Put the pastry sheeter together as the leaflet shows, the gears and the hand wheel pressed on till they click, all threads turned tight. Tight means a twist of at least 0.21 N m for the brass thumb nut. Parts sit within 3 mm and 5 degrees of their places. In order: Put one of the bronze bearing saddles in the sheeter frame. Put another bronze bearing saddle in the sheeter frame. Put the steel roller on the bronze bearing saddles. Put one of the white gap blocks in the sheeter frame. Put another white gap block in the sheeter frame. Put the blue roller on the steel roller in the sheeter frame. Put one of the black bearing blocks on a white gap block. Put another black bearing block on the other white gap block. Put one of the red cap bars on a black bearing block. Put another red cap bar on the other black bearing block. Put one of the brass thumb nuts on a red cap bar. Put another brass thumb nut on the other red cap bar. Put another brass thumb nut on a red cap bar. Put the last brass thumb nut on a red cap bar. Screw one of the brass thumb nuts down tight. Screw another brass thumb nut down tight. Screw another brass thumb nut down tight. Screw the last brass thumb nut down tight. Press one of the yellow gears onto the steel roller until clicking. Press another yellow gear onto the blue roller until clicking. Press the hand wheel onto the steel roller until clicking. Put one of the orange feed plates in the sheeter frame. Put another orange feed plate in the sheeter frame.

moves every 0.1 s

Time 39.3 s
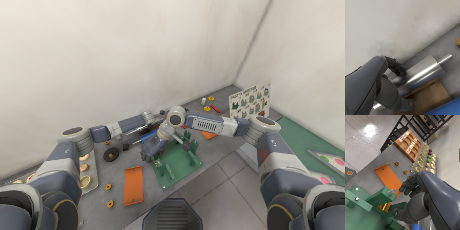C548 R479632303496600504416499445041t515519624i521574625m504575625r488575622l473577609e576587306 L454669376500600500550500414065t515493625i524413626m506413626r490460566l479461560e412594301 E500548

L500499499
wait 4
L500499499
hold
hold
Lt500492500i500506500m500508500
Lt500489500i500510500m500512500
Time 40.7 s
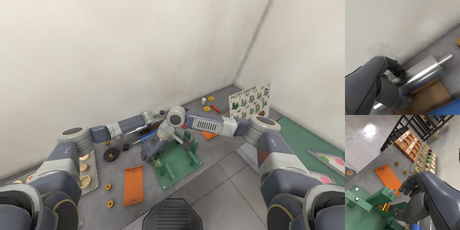C548 R479632303496600504416499445041t515519624i521574625m504575625r488575622l473577609e576587306 L454669376500600501550500414046t515485625i524424626m506424626r490460566l479461560e412594301 E500548

Lt501477495i499511497m500512496r500500498l500500499
Lt504453483i498521494m499522491r500500497l501500497
Lt507440470i497529490m499529487
Lt507442471i497529490r500500497l501499497
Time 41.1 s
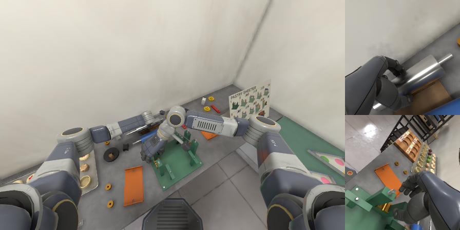C548 R479632303496600504416499445041t515519624i521574625m504575625r488575622l473577609e576587306 L454670376500600500550500414041t515483624i525426625m508426625r490460564l479461557e412594300 E500548

R501494499 L500492500t507442470i496531489m498531486r500500497l501499497
R501484499e500489504 L500482500
R505475501500503500500 L500468500t507445472i495530490m497530487r500500497l500500498
R512469504500507500500 L500453499t506450478i498527492m500526490l500500498
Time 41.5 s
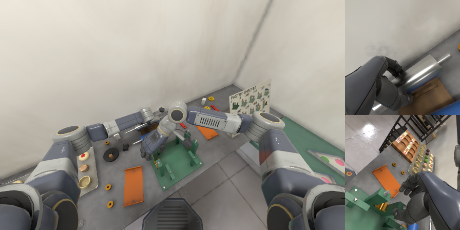C548 R480625304496600504415499448041t515519624i521574625m504575625r488575622l473577609e577583307 L454661375500600500550500414041t515483624i522425625m504426625r490460560l479460554e410592300 E500548

R523470509500514500500 L501444498t505456483i499523494m502523492r500499497l500500498e490476505
R535477515499523500500 L502438498t503460486i500521495m502520493r500499497l500499498e491472506
R544483521499529500500 L501434499t502464489i499519496m501519494e492470506
R548486524499531500500 L502432498t501468491i499517496m499517494r500499498l500499499e494469506
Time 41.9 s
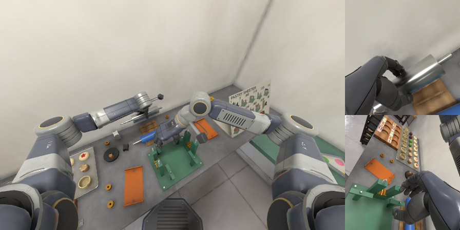C548 R496615312498600504402499481041t515519624i521574625m504575625r488575622l473577609e593579300 L454636375500600501550501414042t516483624i524425625m507426626r490459557l478459552e406581302 E500548

R549487525499531500500 L504435495497505501500t501471493i498516497m499516495l500499499e496469506
R549488524499531500500 L509441489492512502500t501472493i498515497r500499499e499470506
R548488524499531500500 L514458482488519504500t502466490i498517496m499518494r499499499e501475505
R548487524500532500500 L519481477485525504500t503459486i498520495m499521492r499498499e504483505
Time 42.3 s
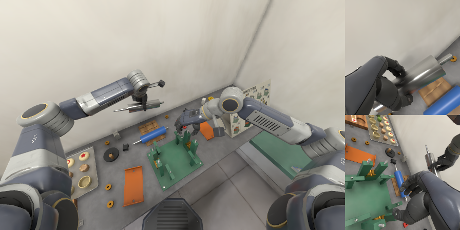C548 R514611322499600503403498523041t515519624i521574625m504575625r488575622l473577609e610576284 L457616371496599491535493407043t515484624i524426626m506426626r490458556l478458551e404569304 E500548

R548487525500532500500 L521499475484528504500t504451481i498525493m499525490e505493504
R548487525499531500500 L521505476484530504500t505448476i497527491m500527488r500499500e508499505
R548487525499531500500 L520505476485530503500t505447476e508499505
R547488524499532500500 L519504475486530502500t505449478e508500505
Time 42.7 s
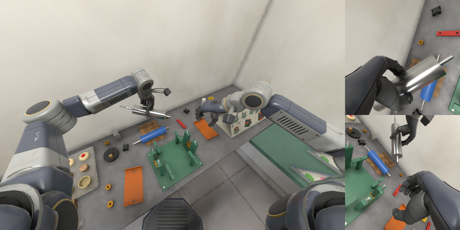C548 R538605335499600502429498570041t515519624i521574625m504575625r488575622l473577609e618571271 L466618358479593471489468406042t516483624i523426625m508426625r490457556l478458551e406567306 E500548

R546487524499531499500 L518502475487531501500t504452480i498526492m497526489e509503505
R545487523499530499500 L518500476488532500500t503456483i498523493m497523491e509502505
R541489521499528500500 L517499477489531499500t502461487i498520495m498521493e508503504
R535490518500524500500 L517499477489531498500t502465490i498518496m500519494e510504505
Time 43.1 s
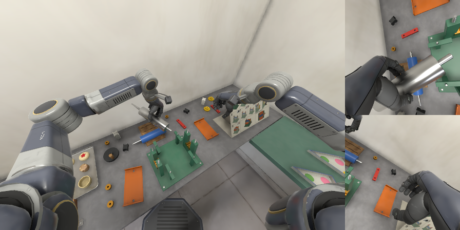C548 R557600345500600500466500594041t515519624i521574625m504575625r488575622l473577609e621566265 L474619348464588468448453428042t516483624i523425626m506426626r490457556l478458551e410568308 E500548

R528492514500518499500 L516497477490532497500t501467491i499517496m500518494e509505504
R521494510500514499500 L515496478491532496500t501469492m499517494e507504503
R513495506500509500500 L515496478492532495500t501471492i499516496e508506503
R505497501500504500500 L515496478492532494500t502468491i498517496m499519493e510506504
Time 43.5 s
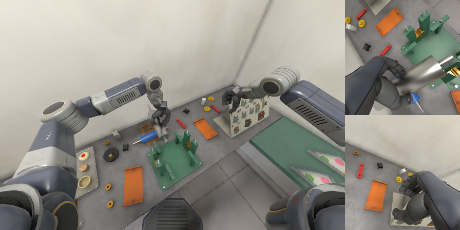C548 R565598349500600500483500599041t515519624i521574625m504575625r488575622l473577609e621562264 L479619340456586475422450462043t515483624i524425626m507425626r490457556l478458551e413571309 E500548

L515495479493532493500t504461488i498521495m499522492e509507503
L515493480494532491500t505454482i497525493m499526489e509507503
L514493480494532490500t505452480i497527492m498527488e508507502
L514493481495532489500i497526492e508507502
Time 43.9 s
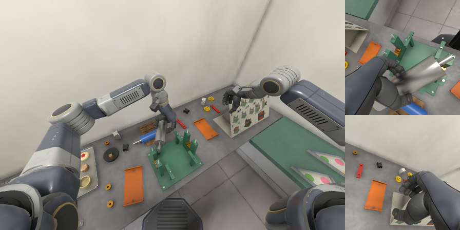C548 R566598349500600500484500599041t515519624i521574625m504575625r488575622l473577609e621562265 L487618331459591489409461515042t515482624i523425626m506425626r490457556l478458551e416574310 E500548

L515492481496531488500e509508502
L515492481496530488500t505454481m500526489e510508502
L515491481496530486500t505456483i498524493m500525490e510508502
L514490482496530485500t504459485i499523494m500523491e509509501
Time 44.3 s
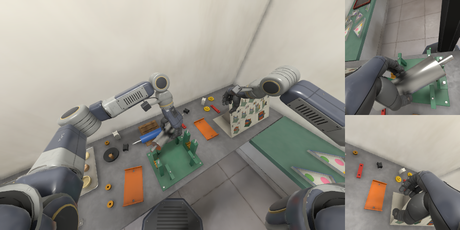C548 R566598349500600500484500599041t515519624i521574625m504575625r488575622l473577609e621562265 L493616325473596499418478553042t515483624i523425626m507425626r490457556l478458551e420578311 E500548

L514492482497529484500t504461487i498521495m498522492e511510501
L514496482497528484500t504463488i498520495m499521492e510511500
L512508485498523487500t504465490i498518496m499520493e510514499
L508524490499516491500t503467490m500519493e507519496
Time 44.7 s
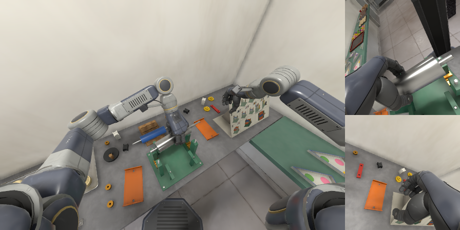C548 R566598349500600500484500599041t515519624i521574625m504575625r488575622l473577609e621562265 L501618318497600501445497584042t515483625i524425626m507425626r490457556l478458551e424583311 E500548

L503531494499509495500i499518496e505518495
L500527497499504498500i498517496e501513495
L499516498t503464489i498518495e500507497
L499505498t503461487i498520495m498521492e500502499
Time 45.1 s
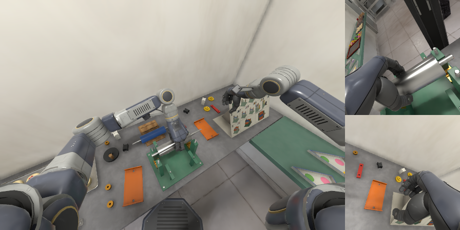C548 R566598349500600500484500599041t515519624i521574625m504575625r488575622l473577609e621562265 L501629317500600500450500587042t515483624i524426626m507425626r490457556l478458551e425590308 E500548

Lt504459486i498521494m498522491
L499496499
hold
Lt504458485
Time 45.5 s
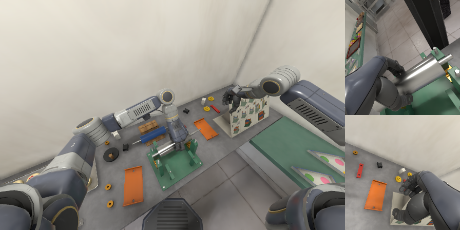C548 R566598349500600500484500599041t515519624i521574625m504575625r488575622l473577609e621562265 L501629317500600500450500587042t516483624i524426625m506426625r490457556l478458551e425590308 E500548

Li498522494m500522491
R498499498 L498496499
R497499498
L498496498
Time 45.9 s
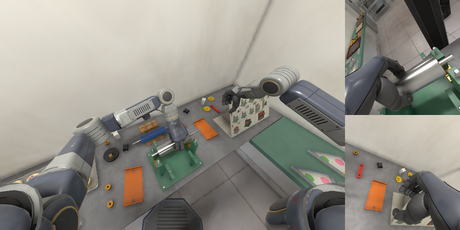C548 R565598349500600500484500599041t515519624i521574625m504575625r488575622l473577609e621562265 L501629317500600500450500587042t515483624i524426626m507426625r490457556l478458551e425590308 E500548

hold
hold
L500500498499499502500t503459486i498520495m498522492
L501503497498499503500
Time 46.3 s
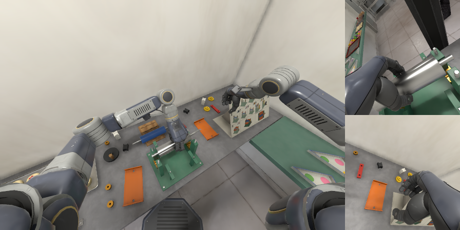C548 R565598349500600500484500599041t515519624i521574625m504575625r488575622l473577609e621562265 L501629317499600500450500586042t515483624i524426626m507426625r490457556l478458551e425590308 E500548

L501507497
L500512498501500499500t503460487m499521492
L498519499502500497500
L498522498502500496500
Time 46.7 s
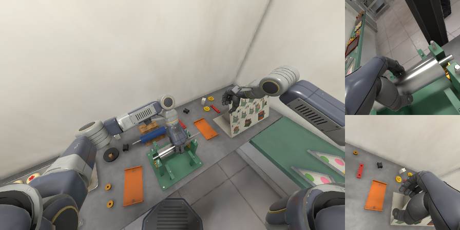C548 R565598349500600500484500599041t515519624i521574625m504575625r488575622l473577609e621562265 L501636317499600500450500586042t515483624i524426626m506426625r490457556l478458551e425593307 E500548

L499520498e498509494
L499516499e500505497
L499511499e501503499
L500506499e501502499
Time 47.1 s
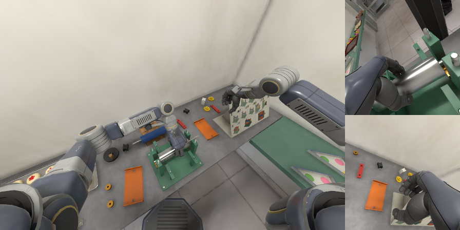C548 R565598349500600500484500599041t515519624i521574625m504575625r488575622l473577609e621562265 L502645317501600500450500586042t515483624i524426626m506426625r490457556l478458551e424597304 E500548

L500504499e502501500
L499503498e501502499
L497502497501500499500e498502498
L495499497e496501498
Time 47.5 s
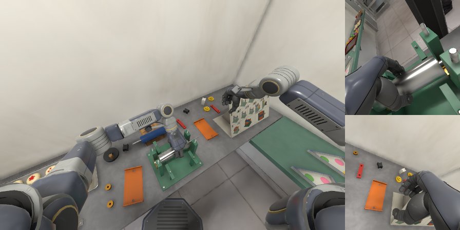C548 R565598349500600500484500599041t515519624i521574625m504575625r488575622l473577609e621562265 L501648316502600501449500586042t515483624i524426626m506426625r490457556l478458551e424598303 E500548

L496499497500500500500e499500500
L499500498499500502500e503499502
L500501499e506498503
L500501500499500502500e506498503
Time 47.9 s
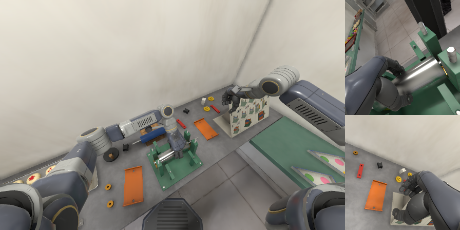C548 R565598349500600500484500599041t515519624i521574625m504575625r488575622l473577609e621562265 L501650316500600500449500586042t515483624i524426626m506426625r490457556l478458551e425599303 E500548

L501503500499500502500e507499503
R499499498 L501504500499500502500e507499503
L500504499499500502500e506499503
L500504499e505500502
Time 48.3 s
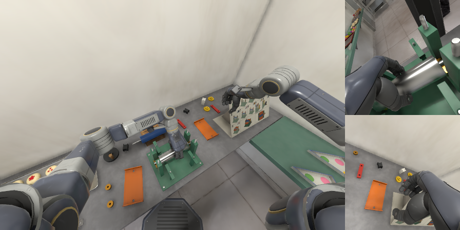C548 R565598349500600500484500599041t515519624i521574625m504575625r488575622l473577609e621562265 L501652317497600498449500586042t515483624i524426626m506426625r490457556l478458551e427599304 E500548

L500503499e504500501
L499502499t504461487e503501500
Le502500501
hold
